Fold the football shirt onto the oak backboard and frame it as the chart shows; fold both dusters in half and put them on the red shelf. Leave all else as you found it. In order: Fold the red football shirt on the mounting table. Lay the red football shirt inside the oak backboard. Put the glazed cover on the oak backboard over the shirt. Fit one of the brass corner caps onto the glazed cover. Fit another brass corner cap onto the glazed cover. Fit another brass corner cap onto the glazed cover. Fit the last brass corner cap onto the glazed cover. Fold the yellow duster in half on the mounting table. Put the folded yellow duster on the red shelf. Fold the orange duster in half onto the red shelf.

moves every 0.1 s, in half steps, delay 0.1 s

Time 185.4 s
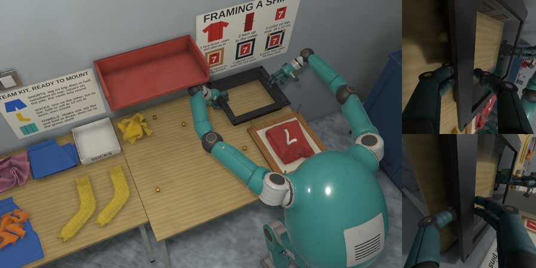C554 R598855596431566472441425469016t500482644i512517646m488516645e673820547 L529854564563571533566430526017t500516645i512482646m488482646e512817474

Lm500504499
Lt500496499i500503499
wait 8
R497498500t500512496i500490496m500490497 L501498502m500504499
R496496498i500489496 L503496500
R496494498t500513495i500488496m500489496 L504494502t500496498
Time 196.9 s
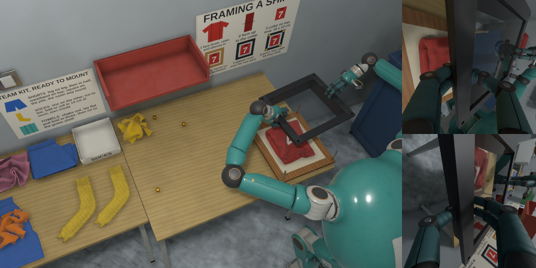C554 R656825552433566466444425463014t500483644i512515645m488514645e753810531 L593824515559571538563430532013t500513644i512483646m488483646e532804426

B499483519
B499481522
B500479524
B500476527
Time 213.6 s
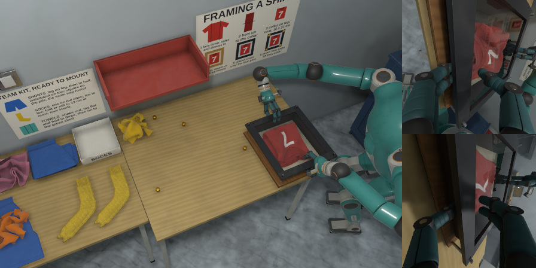C554 R590853537530564430528424442036t500473645i512526647m488526647e644826593 L620849469471573562471432567033t500526646i512475647m488475647e679795373

R494496512t500496500i500504500m500504500 L508500487t500504500i500495500m500496500
R487494530t500496500i500504500m500504500 L514496469t500504500i500495500m500496500
R479486541t500498500m500502500 L521488454m500497500
R481468534 L520474457
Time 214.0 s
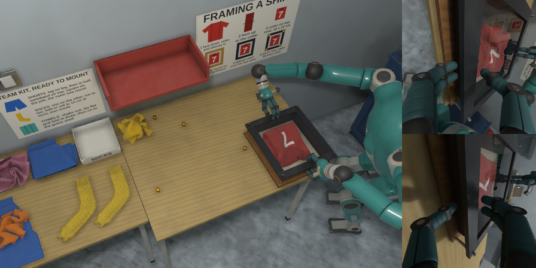C554 R588852541530564430528423442046t500468645i512531647m488531647e643824592 L622849464470573562471432567043t500531646i512470647m488471647e684792372

R485450524i500500499 L514460465
R488436517i500499500 L510448470
R488432511 L507446472
R492452506504508499500 L504462475499498498500
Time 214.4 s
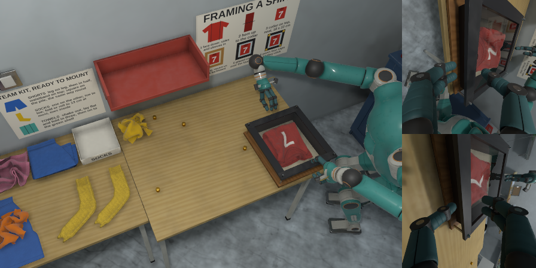C554 R585842546530564430527423442046t500468645i512531646m488531647e641815586 L625841457470573562471432567046t500532646i512469647m488470647e697785372

R496476501509514496500m500499500 L501480474496496495500
R496492501510520493500t500501500 L498490477492494493500
R498494497511526492500 L496494475492490493500i500501500
R500496497510528490500 L495496474492490493500
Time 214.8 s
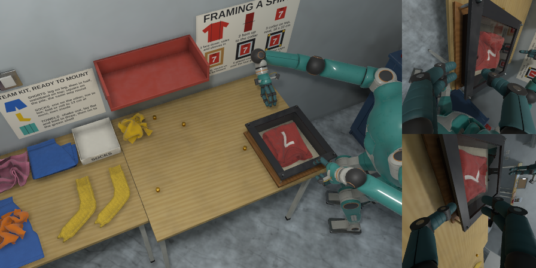C554 R583835547524568430517426434045t500468645i512531647m488531647e641811587 L625835451470576558466435568046t500532646i512469647m488470647e701783372

R499494496510530490500i500499500m500499500 L495494474491490492500
R496494495513530490500e514500532 L494494472491490492500
R496496495513530490500 L493496470491490492500t500499500m500501500
R498496494513530490500 L490496470491488492500
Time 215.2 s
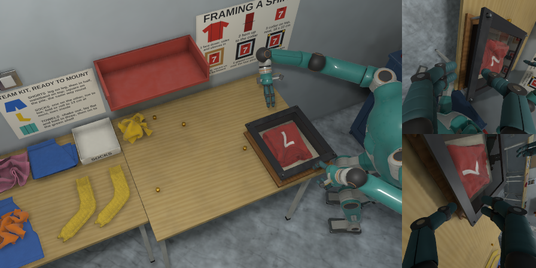C554 R582834546514573433496432426044t500468645i512530647m488530647e644813596 L624834445471581551457441569045t500532646i512470647m488470647e702782372

R498498494514530489500i500499500m500499500 L488496471490488490500
R498496494514532489500t500501500m500499500 L487494470490490490500
R497494492514532489500m500500499 L486496468491490492500i500501500
R498496491514532489500m500501500 L486496468491488492500
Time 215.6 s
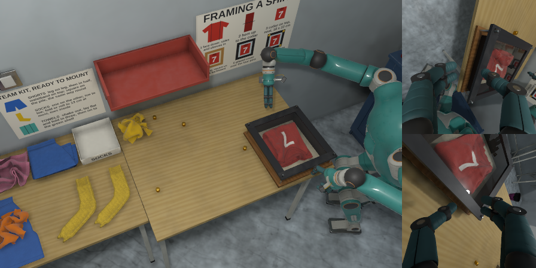C554 R581833545504579438473441424043t500469645i512529647m488529647e646812600 L622833438473586543447449568044t500531646i512470647m488470647e701782373

R499496488514532489500i500499500m500499500e505482506 L483496468490488490500e479512496
R499498488514532489500i500499500m500500501 L482496469491488492500e475516496
R498498487514532489500i500500499 L480498470491488492500t500498500i500501500m500501500e476512498
R499498486514532489500i500501500 L479498468490490490500t500499500
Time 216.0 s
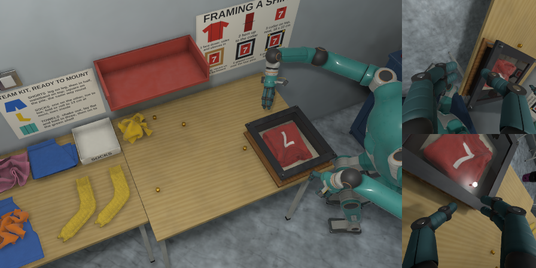C554 R581833543497585447450453427043t500469645i512529647m488529647e647809601 L618832431475590535438458566044t500531646i512470647m488470647e697784372

R499496486513532490500i500499500m500499499 L477496470491490492500
R500498483513530490500t500501500i500500501 L477498470491488492500
R501498482514530489500 L474498469491488492500
R501498482514530489500 L473498470491490492500
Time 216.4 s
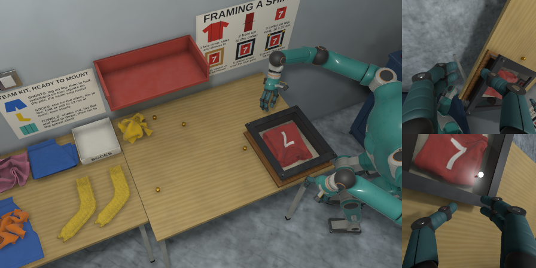C554 R580832539492590457431464437042t500470645i512529647m488528646e646805599 L613831424479594527430467563042t500530646i512471647m488471647e691787372

R501500482513528490500i500499499 L474498472491490492500
R502498479511528492500 L474498472491490492500
R502498479511528492500m500500501 L472498473492492493500t500498500i500501500m500501500
R502498479511526492500 L472498473492492493500t500499500
